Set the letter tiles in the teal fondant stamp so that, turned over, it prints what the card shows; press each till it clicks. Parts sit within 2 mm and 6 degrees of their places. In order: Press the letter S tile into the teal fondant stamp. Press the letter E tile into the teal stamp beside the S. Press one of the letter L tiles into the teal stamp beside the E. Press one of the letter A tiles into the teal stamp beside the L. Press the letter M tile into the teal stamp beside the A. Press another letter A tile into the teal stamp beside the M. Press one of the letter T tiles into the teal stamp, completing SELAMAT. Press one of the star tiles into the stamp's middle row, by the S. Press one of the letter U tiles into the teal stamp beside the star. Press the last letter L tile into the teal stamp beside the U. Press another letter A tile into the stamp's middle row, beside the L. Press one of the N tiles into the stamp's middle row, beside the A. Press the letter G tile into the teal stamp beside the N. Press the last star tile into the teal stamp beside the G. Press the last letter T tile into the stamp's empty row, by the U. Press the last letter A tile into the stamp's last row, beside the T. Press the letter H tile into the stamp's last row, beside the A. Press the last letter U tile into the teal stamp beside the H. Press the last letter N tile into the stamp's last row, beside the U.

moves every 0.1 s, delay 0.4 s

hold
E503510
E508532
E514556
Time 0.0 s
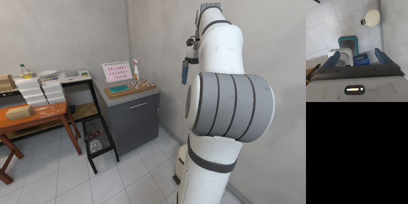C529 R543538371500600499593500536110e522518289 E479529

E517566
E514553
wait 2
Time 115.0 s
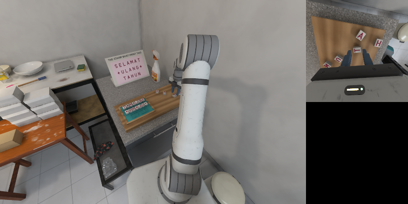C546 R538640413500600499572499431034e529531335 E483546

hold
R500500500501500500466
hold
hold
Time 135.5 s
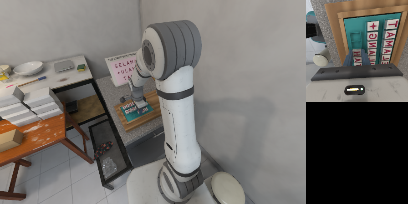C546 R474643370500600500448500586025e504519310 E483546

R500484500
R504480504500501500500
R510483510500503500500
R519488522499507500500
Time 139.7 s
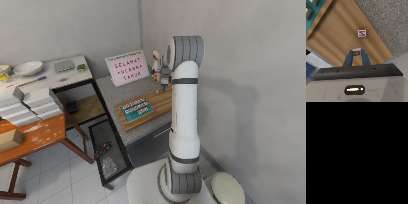C546 R517636417500600500515500599025e519531336 E483546

R470498468499545501500
R470499468500545500500
R470500467500545500500
R470501467499545501500
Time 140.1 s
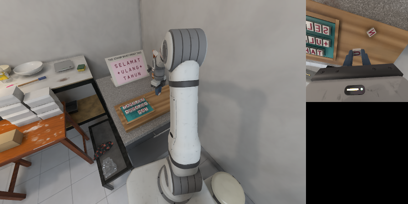C546 R504633404501600500569499572025e515525325 E483546

R470502469499545501500
R470502469500545500500
R470503468500545500500
R471504469500543501500
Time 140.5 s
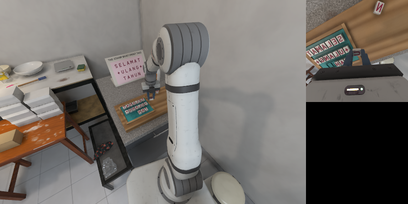C546 R491633391501600500599499513025e511520316 E483546

R473504472500540501500
R480506479499530500500
R487508487500519500500
R494509494500510501500
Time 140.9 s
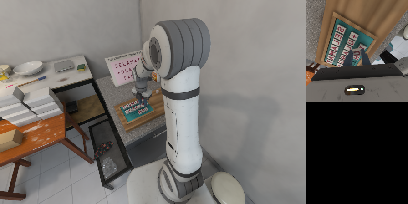C546 R478634377501600500586499449025e507518309 E483546

R499507498
hold
R500501500
hold
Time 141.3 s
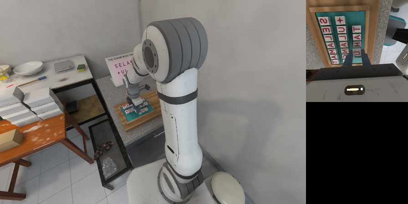C546 R469637368501600500555499416025e505517306 E483546

hold
R500505500
R500510500
R500510500
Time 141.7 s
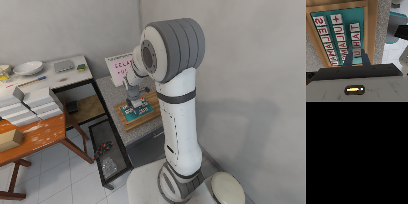C546 R469638367500600499552500415025e504518306 E483546

R500509500
R500511500
R500513500
R500512500
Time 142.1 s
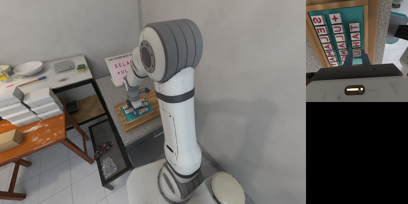C546 R468641367500600499552499415025e503518308 E483546

R500511500
R500507500
R500503500
R500502500
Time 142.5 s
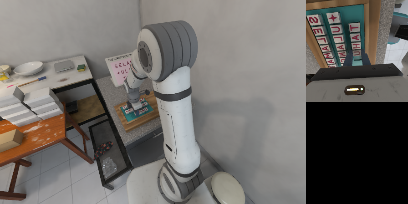C546 R468643368500600500552500415025e502519310 E483546

hold
hold
R500502500499500500510
R500502500499500500509
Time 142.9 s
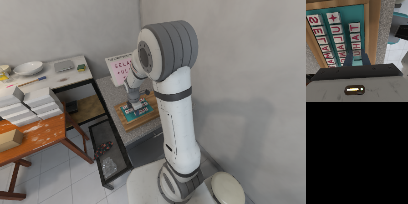C546 R468643367500600500552500415025e502519309 E483546

hold
hold
R500494500
R500484500
R503479504501502500500
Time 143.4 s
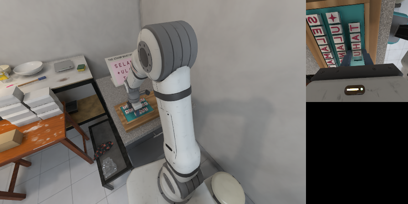C546 R469644367500600499552499415034e502519309 E483546

R508482512501504500500
R516489525500508500500
R523493538499513500500
R528495545500515499500
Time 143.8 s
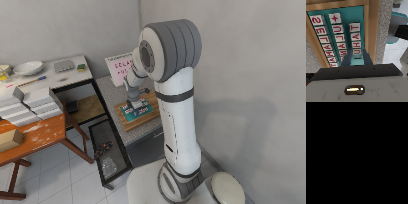C546 R469639367500600499552499414034e503518308 E483546

R530496547500516499500
R529497547500516500500
R529499548501516500500
R530501548501516499500
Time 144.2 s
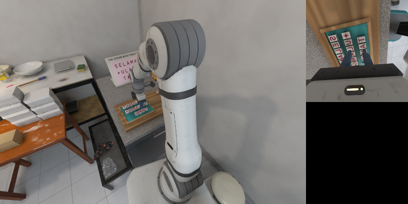C546 R476635380500600499539499408034e506519310 E483546

R530502547500516499500
R529503546500515500500
R528504545501515500500
R523506537501512500500
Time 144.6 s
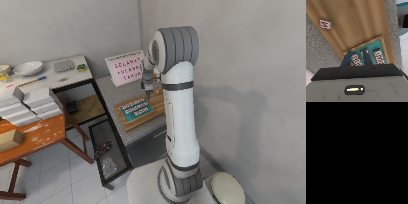C546 R489634400500600499516499401034e509524322 E483546

R515509525501508500500
R508509514501505499500
R503507506
R501505501
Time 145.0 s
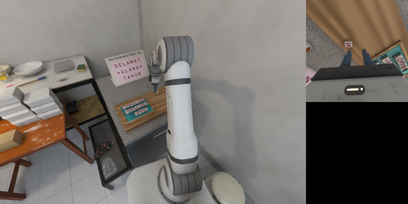C546 R502636420500600499493499400034e513532336 E483546

hold
hold
hold
R499506499
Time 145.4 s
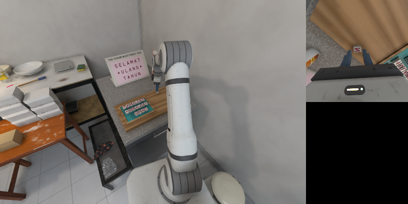C546 R505639425500600499487499401034e514537342 E483546

R499512499
R500514500
R500511500
R500507500
R500503500500500500466
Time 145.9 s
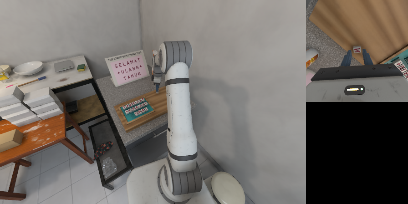C546 R505640425501600500487500401034e514537343 E483546

hold
hold
hold
hold
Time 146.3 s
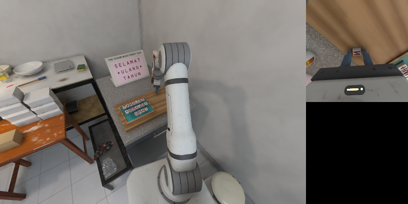C546 R505645425501600500487500401034e514539345 E483546

hold
R500498500
R500489500
R499479498
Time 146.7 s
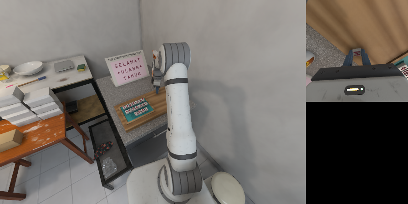C546 R505646425501600499487500401025e514539345 E483546

R494474490500497501500
R487476480500494500500
R478483467500489500500
R470491456499486500500
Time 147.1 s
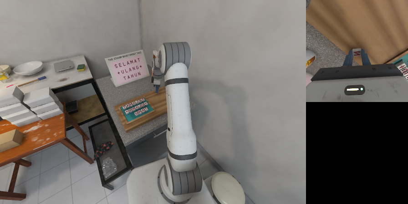C546 R505643425501600500487500401025e514538344 E483546

R467495450499485500500
R467497449500484500500
R467499450500484500500
R466500450499484500500
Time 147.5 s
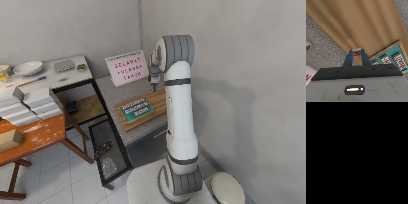C546 R498634414500600500499500400025e512531335 E483546

R466502450499484501500
R467503450499484501500
R468504452499485500500
R470505456499486500500
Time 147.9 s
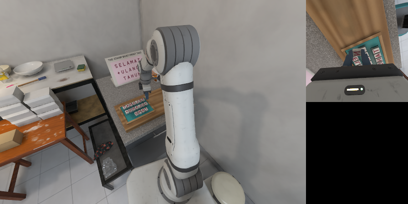C546 R483633393501600500522500403025e508523320 E483546

R477507467499489501500
R486509479499493501500
R493509491
R498508497500499500500
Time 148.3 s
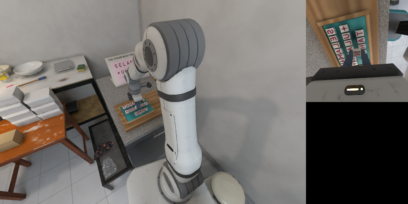C546 R469634372501600500544499410025e505518308 E483546

hold
hold
hold
R500505501
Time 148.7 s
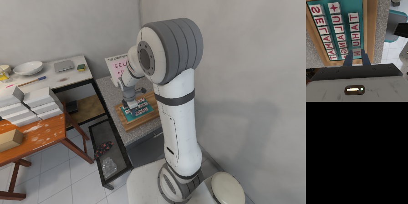C546 R464638364500600499552499415025e503517305 E483546

R499511500
R499512500
R499509500
R500510500
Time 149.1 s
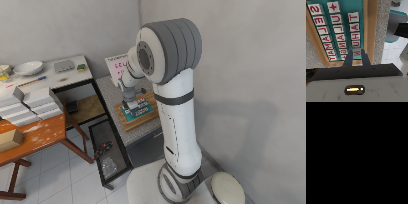C546 R464638364500600499552499415025e502518305 E483546

R500513500
R500512500
R500511500
R500507500
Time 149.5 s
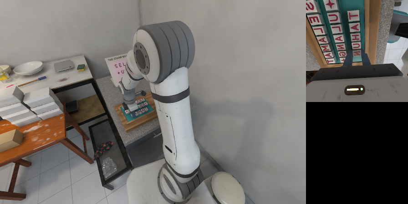C546 R463643364500600499552499415025e501519308 E483546

R500503500
R500502500
hold
hold
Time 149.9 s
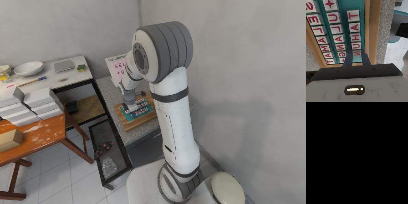C546 R463644364500600500552500415025e500519309 E483546

R500502500500500500510
R500502500500500500509
hold
hold
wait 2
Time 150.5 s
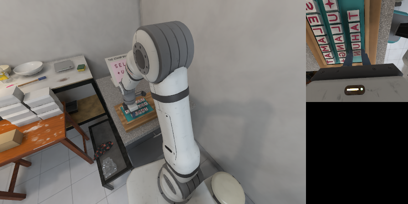C546 R463643364501600500552500415025e500519308 E483546

R500494500
R500484500
R500477502
R500478507
R499474514499500500540
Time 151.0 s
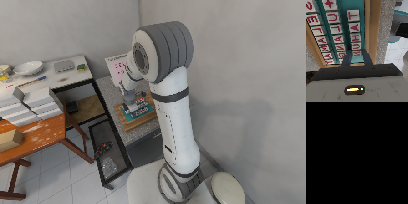C546 R463644364501600500552499415034e500519308 E483546

R499465522499500500540
R499458525500500500540
R498458525500500500536
R498465521
